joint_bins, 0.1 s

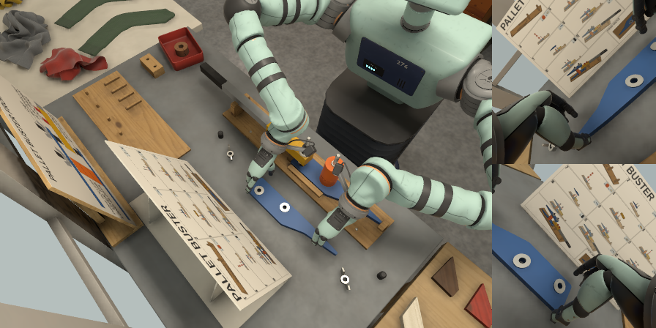R joints 120 46 -100 99 -134 78 -110, 603 -54 894, 0 0 -100, 100 -9 0, 46, tips 13 0 105, 12 79 106, 6 37 62. L joints 88 60 -62 106 84 -92 93, 606 152 893, 0 0 -100, -100 3 0, 21, tips 13 -16 105, 13 -63 106, 5 -36 63. Torso joints 142. Base. Camera 898 192 1669, -35 -35 -87, -69 73 -1

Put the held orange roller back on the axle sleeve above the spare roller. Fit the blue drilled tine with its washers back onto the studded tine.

126 127 127 128 125 126 130 144 128 128 128 128 128 128 128 128 128 125 127 127 128 124 130 129 66 128 128 128 128 128 128 128 128 128 128 128 128 128
